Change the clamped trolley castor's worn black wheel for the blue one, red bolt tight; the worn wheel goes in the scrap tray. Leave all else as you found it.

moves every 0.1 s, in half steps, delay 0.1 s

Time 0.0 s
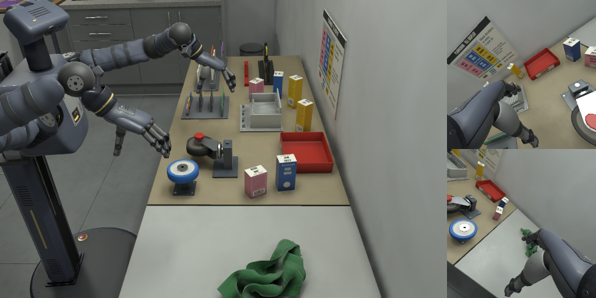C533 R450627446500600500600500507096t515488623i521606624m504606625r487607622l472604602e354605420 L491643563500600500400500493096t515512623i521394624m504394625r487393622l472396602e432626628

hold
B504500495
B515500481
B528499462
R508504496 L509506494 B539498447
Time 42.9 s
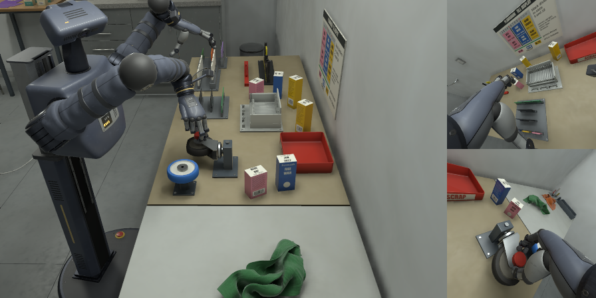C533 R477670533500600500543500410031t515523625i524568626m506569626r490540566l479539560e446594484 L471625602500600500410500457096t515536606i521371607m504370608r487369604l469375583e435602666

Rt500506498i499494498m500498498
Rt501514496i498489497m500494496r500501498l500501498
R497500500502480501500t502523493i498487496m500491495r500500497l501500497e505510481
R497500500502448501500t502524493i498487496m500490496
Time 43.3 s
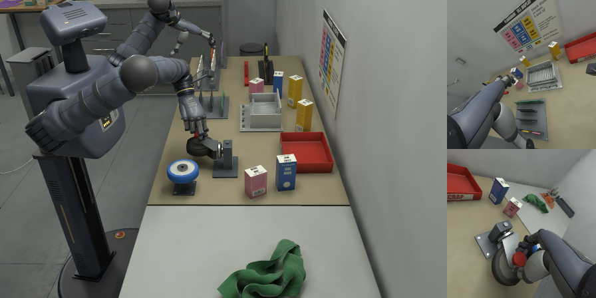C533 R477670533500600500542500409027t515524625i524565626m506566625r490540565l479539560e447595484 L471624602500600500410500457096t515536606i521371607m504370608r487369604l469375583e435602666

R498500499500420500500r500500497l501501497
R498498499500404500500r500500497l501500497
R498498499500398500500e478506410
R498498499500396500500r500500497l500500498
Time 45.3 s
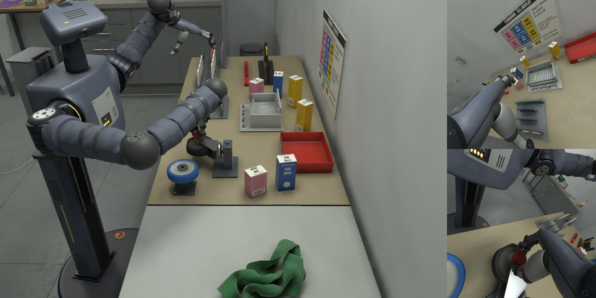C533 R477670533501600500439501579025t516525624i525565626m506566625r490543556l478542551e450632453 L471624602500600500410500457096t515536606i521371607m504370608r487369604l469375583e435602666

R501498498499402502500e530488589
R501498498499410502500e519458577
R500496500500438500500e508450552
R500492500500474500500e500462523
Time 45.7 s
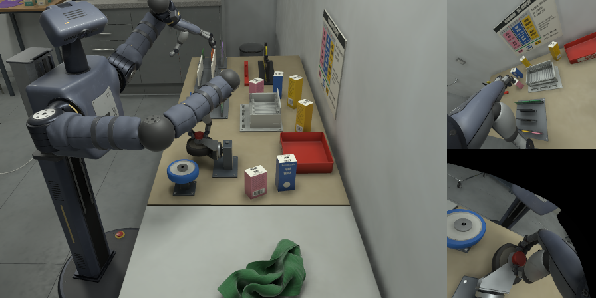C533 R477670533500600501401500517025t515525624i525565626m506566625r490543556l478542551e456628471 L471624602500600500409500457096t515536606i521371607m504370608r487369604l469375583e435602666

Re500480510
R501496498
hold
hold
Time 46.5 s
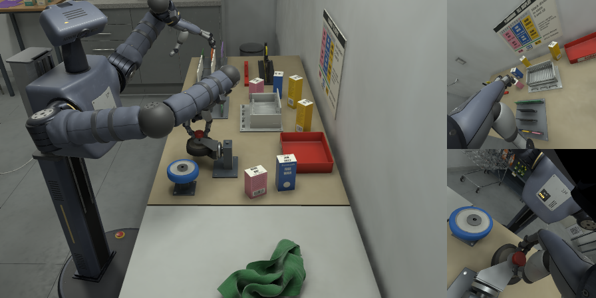C533 R477669533500600500400500506025t515525624i525565626m506566625r490543556l478542551e456623474 L471624602500600500410500457096t515536606i521371607m504370608r487369604l469375583e435602666

R500474500 L500500497
R500462500 L500506490
R498454499 L501514476500498500500t500497504i500504504m500504504r500504504l501504505
R500452487e492472497 L504524455500494500500t500489509i500512510m500512510r500512510l503510511
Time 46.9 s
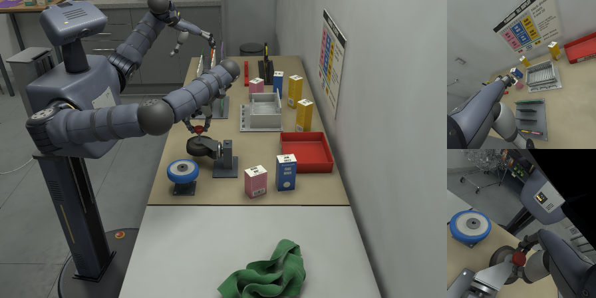C533 R477663533500600501400500506025t515525624i525565626m506566625r490543556l478542551e455620474 L471625601500600500410500457096t515536606i521371607m504370608r487369604l469375583e436602666

R499458472500502500500 L506534436500492500500t500488510r500513510l502511511
R498470446500506500500 L507544418500492500500t500490507i500511508m500511508r500511508l501505505e535442434
R499482426500510500500 L508550408500490500500t500493504i500504503m500505503l500504503e534430415
R499492406500514500500 L507550405500488500500t500497502i500499500m500499500l500502502e542440402
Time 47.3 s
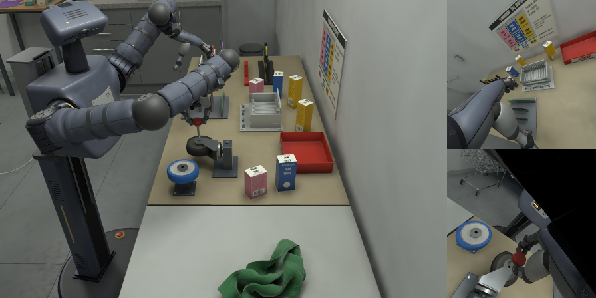C533 R477653525500600500400500509025t515525624i525565626m506566625r490543556l478542551e452615466 L473634585500600500412500452096t515524617i521383617m504383619r487383615l472385594e445588650

R497498395499514502500e466500419 L510550404500488500500t500497502i500504502m500502501e550458395
R498500393499514502500e459494421 L510552404498490499500t500506496i500502501m500501501e549472389
R500500394500514500500e455486428 L509552406498490499500t500501499e546482387
R498500393500514500500e451480432 L508550408500490500500t500492502i500503501m500502500e543492384
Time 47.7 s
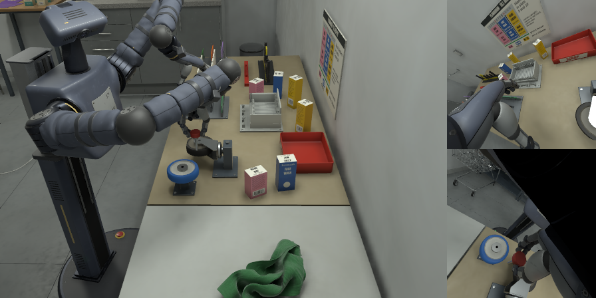C533 R477653505500600500402500519025t515525624i525565626m506566625r490543556l478542551e446615452 L475644566500600500416500445096t515522618i521386619m504384619r487384616l472387596e453582632

R497500392500516500500e449478441 L508550408500490500500t500474508i500511504m500506501e537502385
R498502393498516499500e449474451 L508552410497490500500t500500501i500499500m500500501e531510390
R498500393497514500500e452470461 L509552416497490500500t500499500i500499500m500500501
R497500395499514502500e455470470 L508546430498492499500t500513496i500493498m500497500
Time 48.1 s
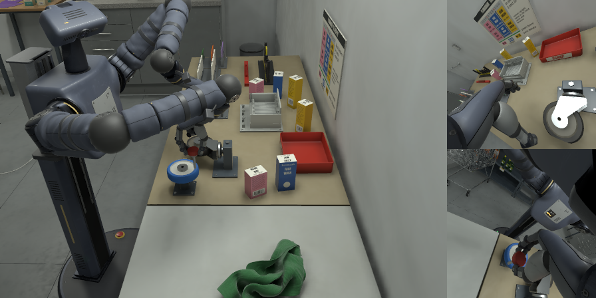C533 R477653481500600501405500530025t515525624i525565626m506566625r490543556l478542551e435610439 L477656546500600501421500438096t515508622i521392621m504388620r487384616l472387596e461582606

R499500396500514500500e459470478 L503542450498494499500
R500500394498514499500e465468486 L502530471500496500500i500498499
R499498396498514499500e474466495 L501520488500498500500t500502499
R497500405499512502500e484470505 L500512497
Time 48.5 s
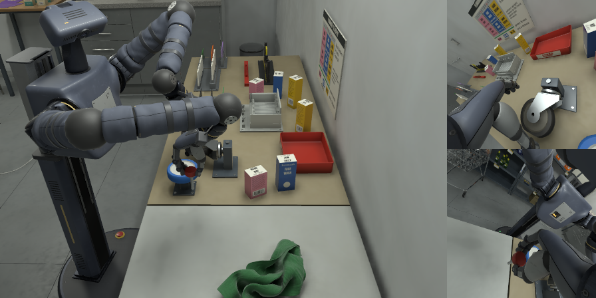C533 R476654454500600501409500542025t515525624i525565626m506566625r490543556l478542551e424602433 L478665533500600501425500434096t515521619i521385619m504385620r487384616l472387596e465587590

R499500419499512502500e493476512 L500504500
R500500440498508499500e500482513
R500498460498504499500e502488511
R499498482e502492507
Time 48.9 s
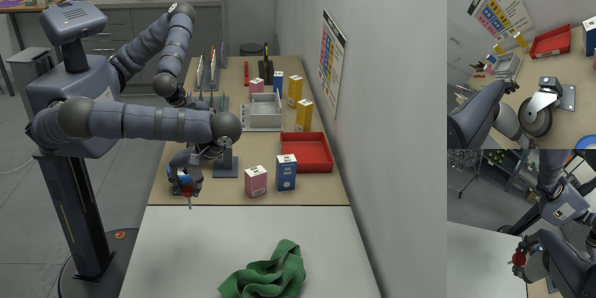C533 R476654439500600501412500548025t515525624i525565626m506566625r490543556l478542551e424598435 L478667533500600500425500434096t515521618i521385619m504385620r487384616l472387596e465587590

hold
hold
hold
hold
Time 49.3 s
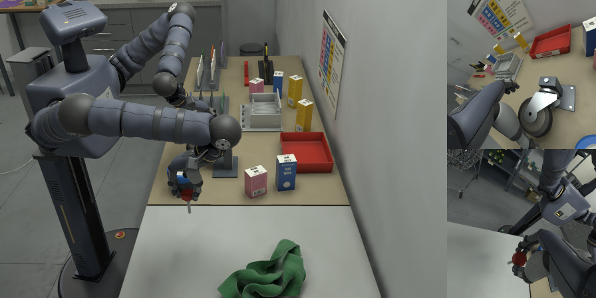C533 R476654436500600500413500549025t515525624i525565626m506566625r490543556l478542551e424597436 L478666533500600500425500434096t515521618i521385619m504385620r487384616l472387596e465587590

L500510500
L499524502
L499538502
L500546500
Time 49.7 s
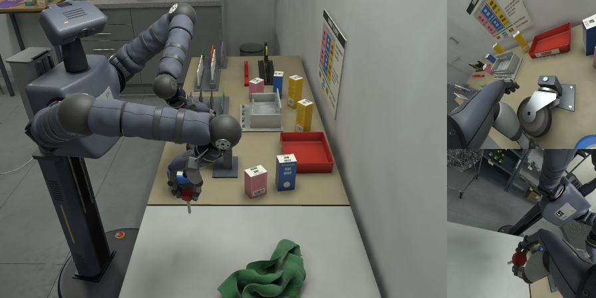C533 R476654436500600500413500549025t515525624i525565626m506566625r490543556l478542551e424597436 L478669533500600500425500434096t515521618i521385619m504385620r487384616l472387596e466588589

L500546500
R500500500 L500540500t500495503i500504503m500504503r500504503l500504503
L498526499t500494503m500505503r500505503
L499514502i500506503m500505503r500506503
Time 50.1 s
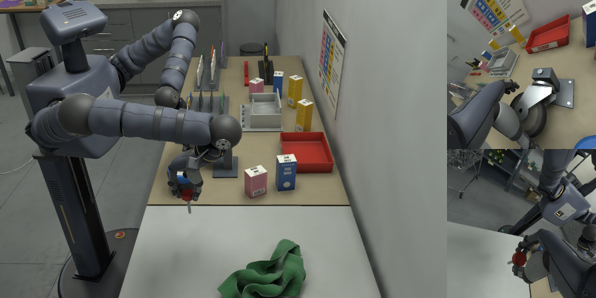C533 R476654436500600500413500549025t515525624i525565626m506566625r490543556l478542551e424597436 L478679533500600500425500434096t515520619i521386619m504386621r487385617l472388597e469593586

L499506502t500495501m500502500l500503502
Lt500499501i500502501m500501501
Lt500496501i500503501m500502500
Lt500491502i500506502m500503501r500505502l500504503
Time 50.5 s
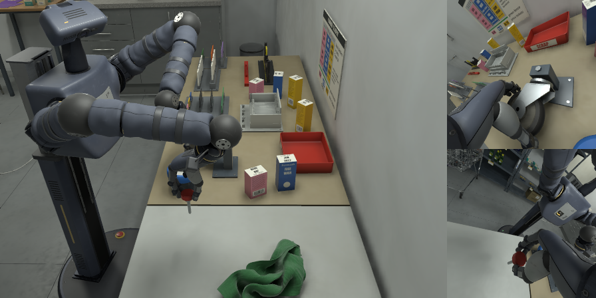C533 R476654436500600500413500549025t515525624i525565626m506566625r490543556l478542551e424597436 L478681533500600500425500434096t515514622i521391622m504390624r488390620l472393600e469594585

Lt500483503i500510503m500506501r500506502l500504503
Lt500484503i500509503
Lt500483504i500510504m500507502r500506500l501504502
Lt501484504i499513504m500506501r500505500l500504502
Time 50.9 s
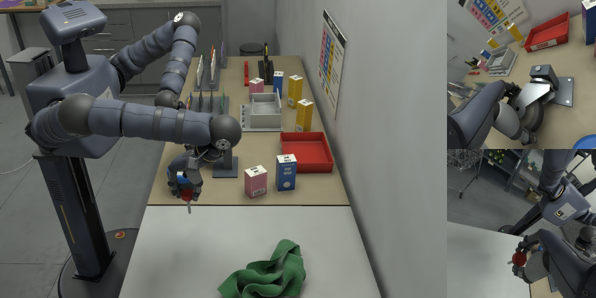C533 R476654436500600500413500549025t515525624i525565626m506566625r490543556l478542551e424597436 L478681533500600500425500434096t515507624i521395624m504396625r488397622l472399604e469594585

Lt501484504
Li499515504
Lm500503501l500498499
Lt502480504i499514504
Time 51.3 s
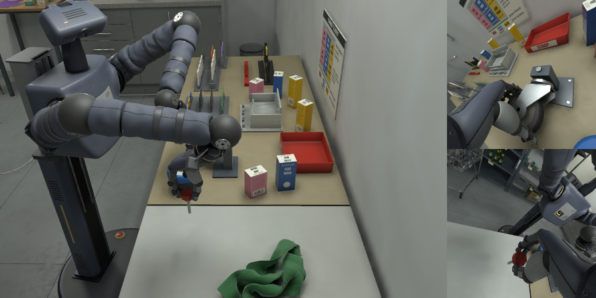C533 R476654436500600500413500549025t515525624i525565626m506566625r490543556l478542551e424597436 L478680533500600500425500434096t514510624i521394624m504397625r488400622l472403606e469594586

hold
L500504500
L497502500
L493502500
L483500499
L469500501t501487503i499511503m500501499
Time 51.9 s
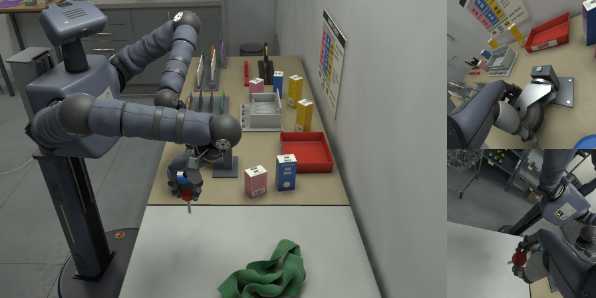C533 R476654436500600500413500549025t515525624i525565626m506566625r490543556l478542551e424597436 L477680533500600500425500434096t516509624i521394624m504397626r488400622l473402606e469593585

L454500500t500494501i499508502m500500499
L443500502
L440500502t499494501i499507502m500501500e486488482
L442496504t499491502i500504501
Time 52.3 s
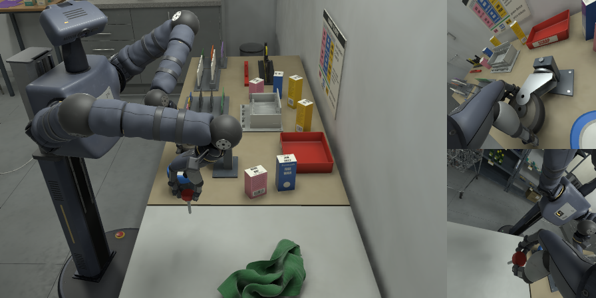C533 R476654436500600500413500549025t515525624i525565626m506566625r490543556l478542551e424597436 L469680534500600500425500434096t516512623i521396625m504397625r488401622l473402606e468592583

L448482503t499489503
L459464501500504500500t500488503i500503501m500501500
L479448501500512500500t501487503i500504501
L500436503502520501500t501486503m500502500
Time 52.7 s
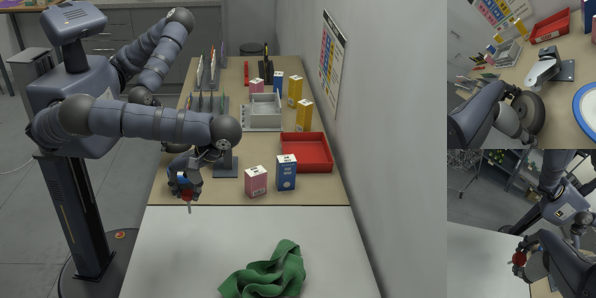C533 R476654436500600500413500549025t515525624i525565626m506566625r490543556l478542551e424598436 L457676534500600500424500435096t515511623i521397625m504398625r488401622l473402606e464589581

L528438503503528500500t501484503i499510502m500505500r500504500l500501501
L555452504504536498500t501483503i499512502
L578470504504540498500t501481504m500505501
L595488504504542498500t501479504
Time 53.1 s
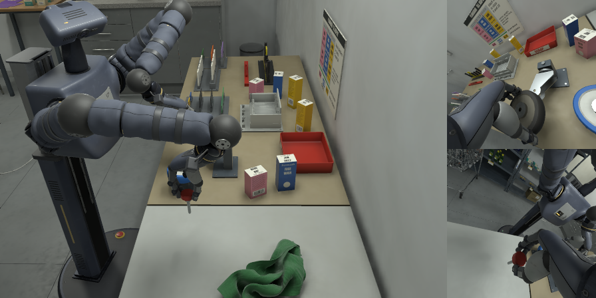C533 R476654436500600500413500549025t515525624i525565626m506566625r490543556l478542551e424598436 L463664535501600502412502453096t515510624i521398625m504400625r488403622l473403606e463584591

L604498506502544497500t501477504e519522570
L607500508502544497500e517524571
L607500508502542497500e515530567
L608500507501542496500t500477504i499511502m501504500r500502500e514534561
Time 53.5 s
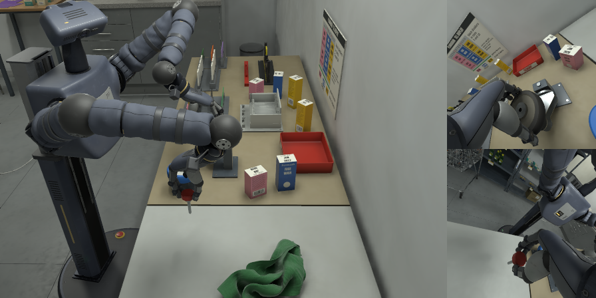C533 R476654436500600500413500549025t515525624i525565626m506566625r490543556l478542551e424597436 L485662536503600504401504484096t515510624i521398625m503400626r487404622l473404606e467589606

L608500507501544496500e512536557
Rt503522494i497486496 L606500506501544496500e512538550
L606502506499542494500e511540541
L608504507499542494500e513540533
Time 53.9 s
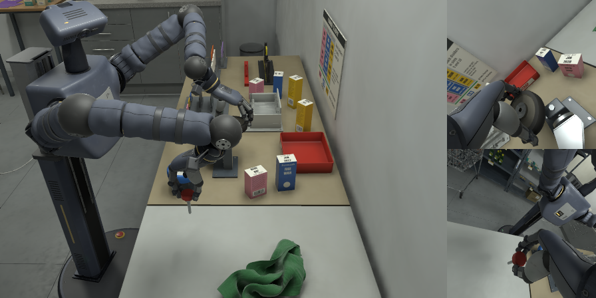C533 R476654436500600500413500549025t515525624i524565626m506566625r490543556l478542551e424597436 L509662538507600504402506517096t515511624i521398625m504400626r487404622l473404606e470597619

L605512507499544494500e515544524
L601522506499544494500e517548513
L601534506499542494500e522558504
L599540505498542493500e525562494
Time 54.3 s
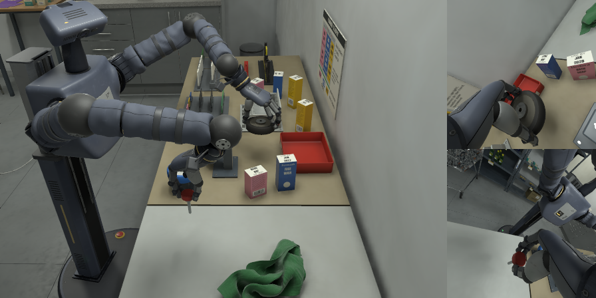C533 R476654436500600500413500549026t516525624i524565626m506566625r490543556l478542551e424597436 L532665539511599502413509548096t515511624i521398625m504400626r487404621l473404606e473607624

L592544505496540495500e524564485
L583540503498538496500
L566532503498530496500m500504500r500503500
L546522502498520496500
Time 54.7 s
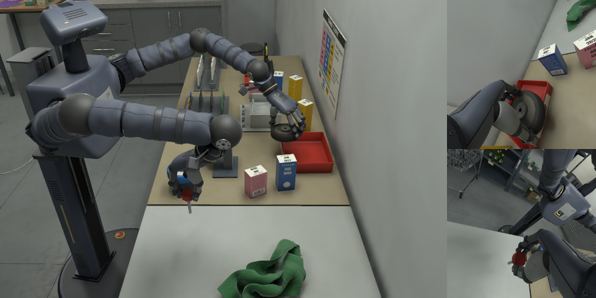C533 R476654436500600500413500549026t516525624i524565626m506566625r490543556l478542551e424597436 L553674541514599498432511572096t515511624i521398625m504400626r487404621l473404606e479621621

Rt501522494 L526510499500512497500
L508502499i499510502r501501500
L500498500498500499500
hold
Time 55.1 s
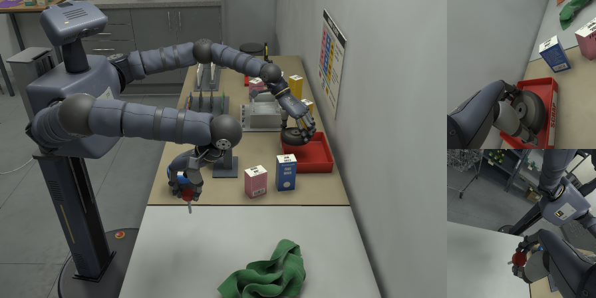C533 R476654436500600500413500549026t515525625i524565626m506566625r490543556l478542551e424597436 L560677541515599496440512579096t515511624i521398625m504400626r487405621l473404606e481628617

hold
L508504499
L518512499
L527524498
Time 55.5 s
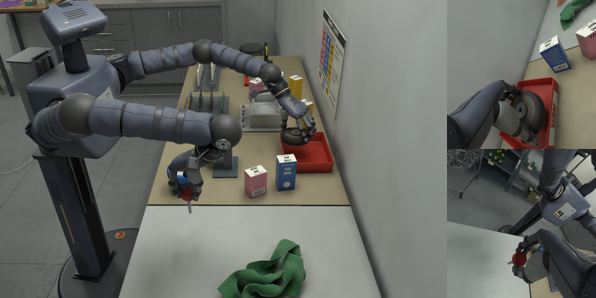C533 R476654436500600500413500549026t515525625i524565626m506566625r490543556l478542551e424597436 L560678541515599495439513578096t515511624i521398625m504400626r488404621l473404606e481628616

L534536498
L526546499
L513548500
L504538501
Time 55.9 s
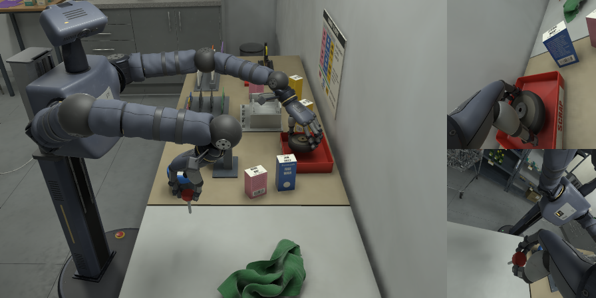C533 R476654436500600500413500549026t515525625i524565626m506566625r490543556l478542551e424597436 L566685541515599495439513579096t515511624i521398625m504400626r488404621l473404606e482635610

L502526501
L499516502
L498508499t500482504i499507502m500503500
Lt500494502i500502501m500501500r500501500
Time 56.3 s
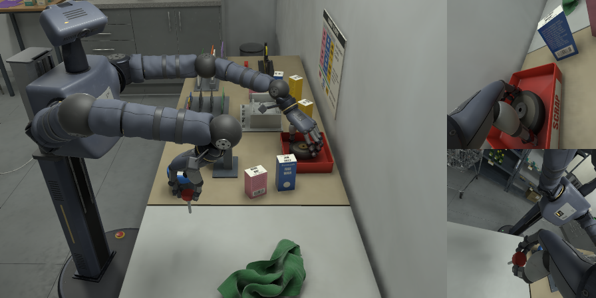C533 R476654436500600500413500549026t515525625i524565626m506566625r490543556l478542551e424597436 L567692541515599495439513579096t515511624i521398625m504400626r488404621l473404606e482639609

Lt500501500i500499500m500499500r500499500l500499500
Lt501501499i500498499m500498500r500498500l500498499
Lt501503498i500497498m500497500r500497500l500497499
Lt501504498i500495498m500496500r500496500l500496498
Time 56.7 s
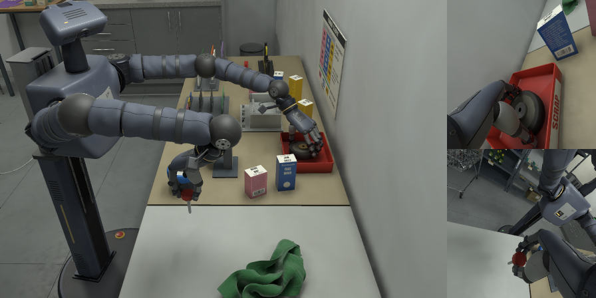C533 R476654436500600500413500549026t515525625i524565626m506566625r490543556l478542551e424597436 L567692541515599495439513579096t515513623i521397625m504398625r487403621l473403606e482639608

Lt500505497i500492496m500492497r500488499l499490494
Lt500502499i500489495r500488498l499491494
Li500494497m500495498
R500500500
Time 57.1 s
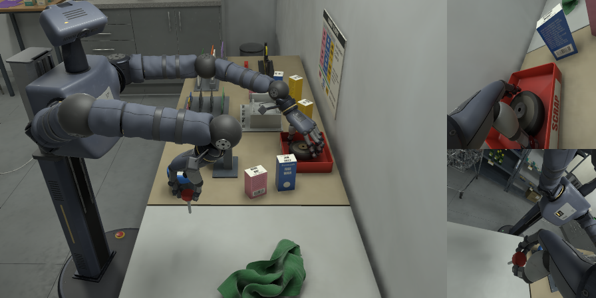C533 R476654436500600500413500549026t515525625i524565626m506566625r490543556l478542551e424597436 L567693541515599495439513579096t516517620i521393624m503391623r487392620l472395601e482639608

Ll500498499
hold
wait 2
L500490500e500488500
L499478502
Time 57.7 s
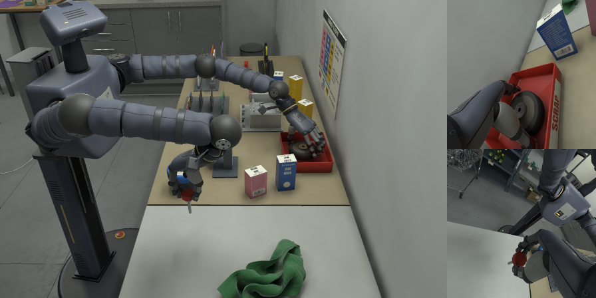C533 R476654436500600500413500549026t515525625i524565626m506566625r490543556l478542551e424597436 L567693541515599495439513578096t515516620i521393624m503389623r487389619l472391599e482639609

L496460499
L492446497500496500500t500504498i500491495m501496498r500496498l500497498
L482430491502486501500t500505497i500489494m501495497r500495497l500496497
L465422486500478503500e492424517
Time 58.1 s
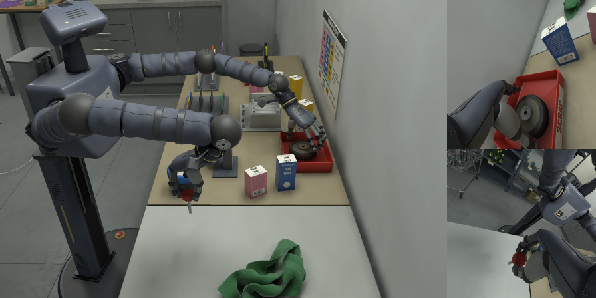C533 R476654436500600500413500549026t515525625i524565626m506566625r490543556l478542551e424597436 L566685540515599495438513578096t516517620i521392623m504389623r487388619l472390598e482634610

L447426477500470503500
L435436470502462504500i501495497l500499499
L421452465501458506500
L414470462498456506500
